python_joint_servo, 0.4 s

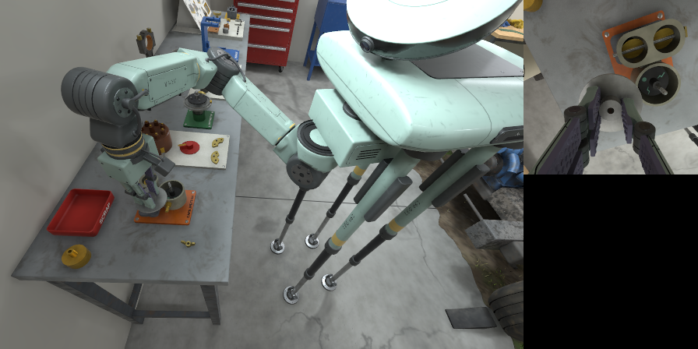R joints 52 113 -67 103 -61 106 -87, 650 45 1044, -1 -1 -100, -54 -84 1, 21. Torso joints 606. Base. Camera 529 386 1500, -24 -60 -77, -96 25 11
arm.servo_j([0.900, 1.969, -1.165, 1.798, -1.071, 1.850, -1.522])
arm.gripper.move(0.021)
torso.move(0.606)
base.move(0.000, 0.000, 0.000)

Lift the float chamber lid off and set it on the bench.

arm.servo_j([0.786, 1.904, -1.325, 1.831, -1.185, 1.710, -1.458])
arm.gripper.move(0.013)
